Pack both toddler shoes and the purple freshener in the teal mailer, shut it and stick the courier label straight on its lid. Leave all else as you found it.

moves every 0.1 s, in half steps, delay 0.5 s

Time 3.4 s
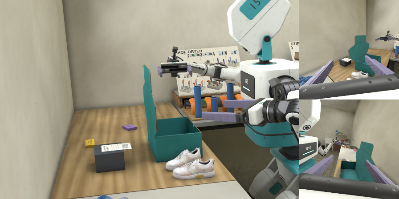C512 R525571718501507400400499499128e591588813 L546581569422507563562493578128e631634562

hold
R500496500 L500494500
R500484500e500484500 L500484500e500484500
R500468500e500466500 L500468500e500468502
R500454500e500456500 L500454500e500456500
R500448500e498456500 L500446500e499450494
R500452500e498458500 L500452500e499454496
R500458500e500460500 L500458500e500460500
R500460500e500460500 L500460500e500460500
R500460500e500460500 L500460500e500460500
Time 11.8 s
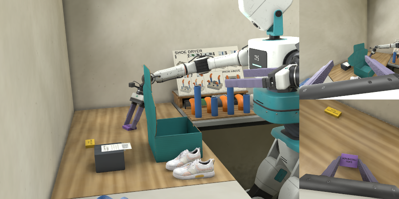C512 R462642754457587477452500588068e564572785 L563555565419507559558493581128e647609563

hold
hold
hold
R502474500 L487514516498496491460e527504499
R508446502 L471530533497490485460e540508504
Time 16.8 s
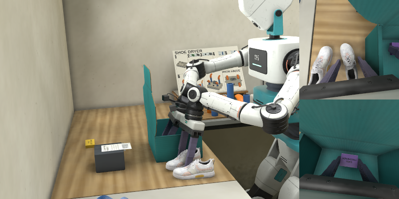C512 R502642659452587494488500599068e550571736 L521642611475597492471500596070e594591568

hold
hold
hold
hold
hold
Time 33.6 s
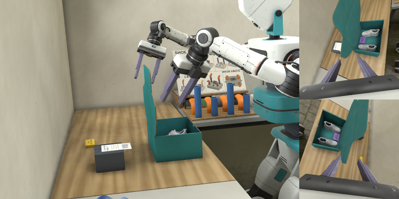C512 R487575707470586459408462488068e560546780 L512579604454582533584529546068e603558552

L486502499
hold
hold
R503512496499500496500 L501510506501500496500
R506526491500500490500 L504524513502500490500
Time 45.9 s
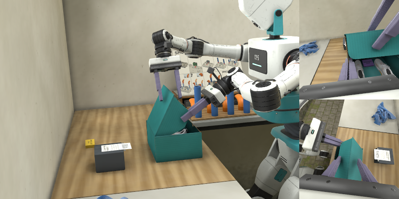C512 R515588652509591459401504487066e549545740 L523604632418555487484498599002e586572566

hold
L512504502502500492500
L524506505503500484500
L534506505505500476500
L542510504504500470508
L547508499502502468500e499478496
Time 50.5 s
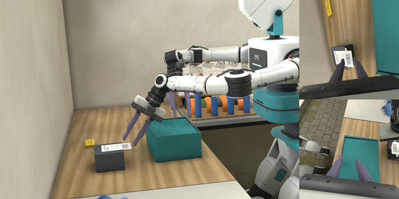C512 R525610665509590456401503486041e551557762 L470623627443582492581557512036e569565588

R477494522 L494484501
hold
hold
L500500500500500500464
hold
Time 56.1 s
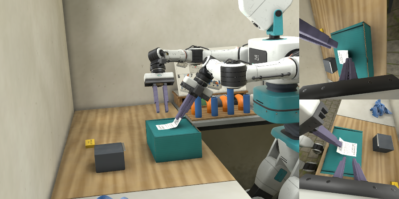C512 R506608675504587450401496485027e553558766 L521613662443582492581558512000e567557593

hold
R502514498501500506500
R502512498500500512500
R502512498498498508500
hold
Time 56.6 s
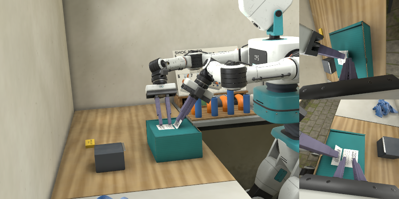C512 R508617663506586450401499486026e550562756 L521614662443582491581558512000e567559593

hold
L500502500500500498513
hold
hold
hold
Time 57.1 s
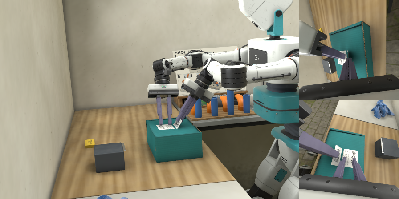C512 R508617663501586449401492485027e551562758 L521614662443582491581558512000e567559593

L502498500
L516500503
L534498503
Re500502500 L547486491e504486489
L550472473500500500540
L539460449500500500540
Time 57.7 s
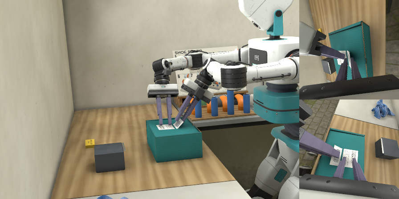C512 R508617663501586449401493485026e551562758 L521614662443582492581557512013e567559593

R502510498 L523454425500498500540
R503496495503500496500 L511452415500498498540
R503484486501500494500 L504454411498500498540
R505482464501500496500 L502456411498500500520
R508494451500500498500 L501458414
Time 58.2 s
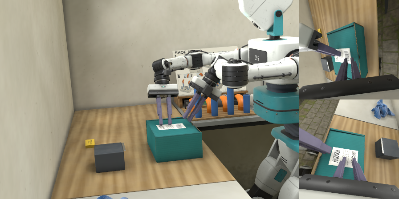C512 R508617663501586449401493485026e551562758 L531611660443582492581557512013e568556590

R506514458501500496500 L502466429
R502528480501500494500 L502476449
R501520496 L499486475
R502512500
R500512502501500506500
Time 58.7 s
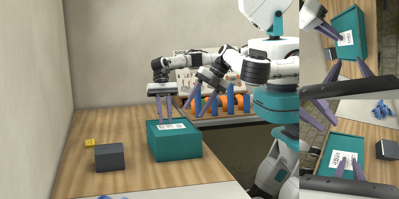C512 R509615659504586450401496485027e550561754 L534599638443582492581557512060e582551569

R502510502500500512500
R506496501499500504500
R514484503501500496500
R534482505501500496500
R551494510500500498500
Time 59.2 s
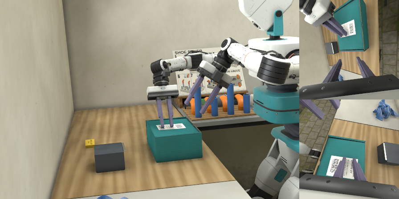C512 R509617653506586450401499485027e549562748 L534593627443582492581557512060e591550560

R541516508
R520528502
R506522501500500502500
R504512501499500506500
hold
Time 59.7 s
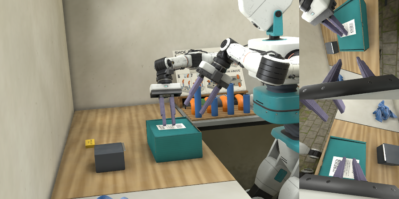C512 R513615654504587450401496485027e549560752 L534593626443582491581557512060e591550561

R502510500
R501496504503498496500
R500484512503498495500
R493482533501500496500
R490494551
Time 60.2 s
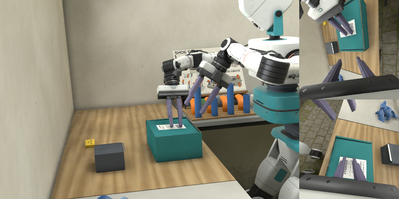C512 R519617655501586449401493486026e550562757 L534593627443582491581557512060e591550561

R494514542 L500500500
R498526520
R499520506500500502500
R500512502499500506500
hold
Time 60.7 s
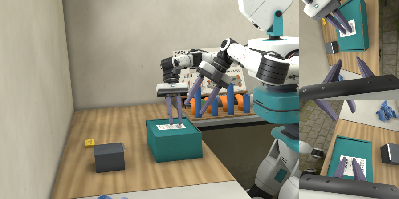C512 R519615658504587450401496485027e551561759 L534593626443582491581557512060e591550561

R500508502
R500492502504500501500
R498470508502500500533
R501450527
R503446554
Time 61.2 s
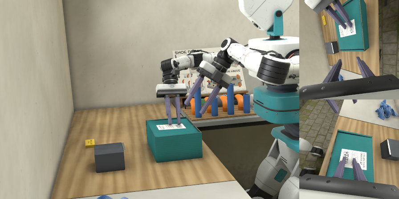C512 R518617664502586449401493485027e552562765 L534593626443582491581557512060e591550561

R505450568e521474555
R505456576
R505458576
R504462572
R503470558
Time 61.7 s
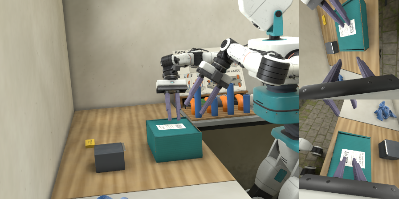C512 R518612667501586449401493485027e553560767 L534593626443582491581557512060e591550561

R502478541
R502490521
hold
R500500500
hold
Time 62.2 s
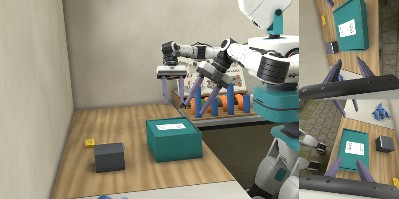C512 R519599687501586449401492486059e561555782 L534593626443582491581557512060e591549560

hold
hold
hold
hold
hold
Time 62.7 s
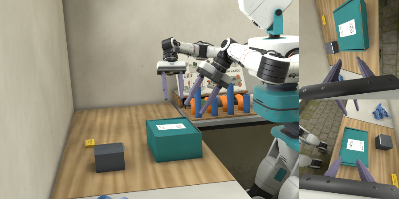C512 R520596692501586449401493485059e563554786 L534593626443582491581557512060e591549560

hold
hold
hold
hold
hold
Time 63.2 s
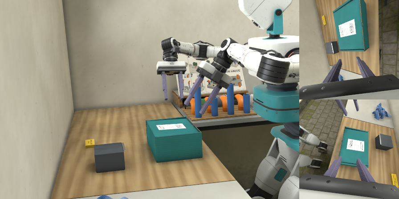C512 R520596692501586449401493485059e563554785 L534593626443582491581557512060e591549560

done
